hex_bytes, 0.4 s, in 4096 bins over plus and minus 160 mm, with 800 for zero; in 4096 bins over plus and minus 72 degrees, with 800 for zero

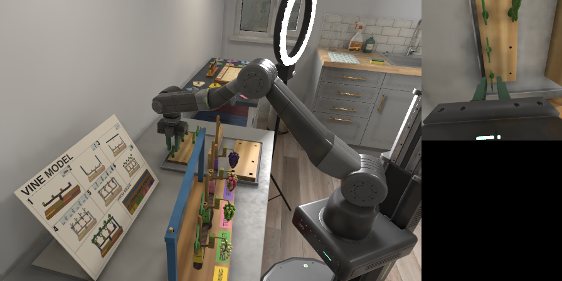R -130 627 989, 0 100 0, 97 0 -22, 22. Base. Camera 692, 2 51 86, 100 -4 0

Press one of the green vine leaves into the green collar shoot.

80180980B800800800FFF800800800
